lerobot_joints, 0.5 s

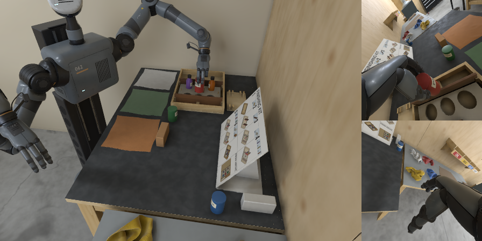R joints -5 36 58 133 -117 115 173, 337 -401 1067, 0 0 -100, 100 0 0, 96, tips 17 -13 122, 29 106 123, 6 107 125, -18 107 121. L joints 39 125 -56 109 155 -54 -74, 415 463 1002, 0 -1 -100, -60 80 -1, 45, tips 17 -15 124, 26 -76 124, 6 -76 125, -14 -43 56. Torso joints 641. Base. Camera 1054 -528 1679, -47 61 -64, 78 62 1
{"right_j1.pos": -5.1, "right_j2.pos": 35.7, "right_j3.pos": 58.2, "right_j4.pos": 133.1, "right_j5.pos": -117.2, "right_j6.pos": 115.2, "right_j7.pos": 172.5, "right_grip.pos": 100, "right_thumb_x.pos": 16.8, "right_thumb_y.pos": -12.7, "right_thumb_z.pos": 121.9, "right_index_x.pos": 29.1, "right_index_y.pos": 106.0, "right_index_z.pos": 123.5, "right_middle_x.pos": 5.6, "right_middle_y.pos": 107.0, "right_middle_z.pos": 124.6, "right_ring_x.pos": -18.0, "right_ring_y.pos": 106.8, "right_ring_z.pos": 121.1, "left_j1.pos": 39.2, "left_j2.pos": 125.3, "left_j3.pos": -56.1, "left_j4.pos": 109.2, "left_j5.pos": 155.0, "left_j6.pos": -53.9, "left_j7.pos": -73.7, "left_grip.pos": 46, "left_thumb_x.pos": 16.8, "left_thumb_y.pos": -14.8, "left_thumb_z.pos": 123.5, "left_index_x.pos": 26.2, "left_index_y.pos": -75.8, "left_index_z.pos": 124.4, "left_middle_x.pos": 5.6, "left_middle_y.pos": -75.9, "left_middle_z.pos": 124.6, "left_ring_x.pos": -13.5, "left_ring_y.pos": -42.6, "left_ring_z.pos": 56.1, "t1.pos": 641.1, "forward.pos": 0.0, "left.pos": 0.0, "turn_left.pos": 0.0}

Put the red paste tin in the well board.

{"right_j1.pos": -5.1, "right_j2.pos": 35.7, "right_j3.pos": 58.2, "right_j4.pos": 133.1, "right_j5.pos": -117.2, "right_j6.pos": 115.2, "right_j7.pos": 172.5, "right_grip.pos": 100, "right_thumb_x.pos": 16.8, "right_thumb_y.pos": -12.7, "right_thumb_z.pos": 121.9, "right_index_x.pos": 29.1, "right_index_y.pos": 105.9, "right_index_z.pos": 123.5, "right_middle_x.pos": 5.6, "right_middle_y.pos": 107.0, "right_middle_z.pos": 124.6, "right_ring_x.pos": -18.0, "right_ring_y.pos": 106.8, "right_ring_z.pos": 121.1, "left_j1.pos": 38.8, "left_j2.pos": 123.9, "left_j3.pos": -62.8, "left_j4.pos": 102.7, "left_j5.pos": 158.0, "left_j6.pos": -57.3, "left_j7.pos": -84.9, "left_grip.pos": 31, "left_thumb_x.pos": 18.8, "left_thumb_y.pos": -37.7, "left_thumb_z.pos": 119.4, "left_index_x.pos": 25.3, "left_index_y.pos": -63.9, "left_index_z.pos": 122.4, "left_middle_x.pos": 5.6, "left_middle_y.pos": -65.0, "left_middle_z.pos": 121.4, "left_ring_x.pos": -13.4, "left_ring_y.pos": -42.6, "left_ring_z.pos": 56.0, "t1.pos": 641.1, "forward.pos": -0.2, "left.pos": 0.0, "turn_left.pos": 0.0}
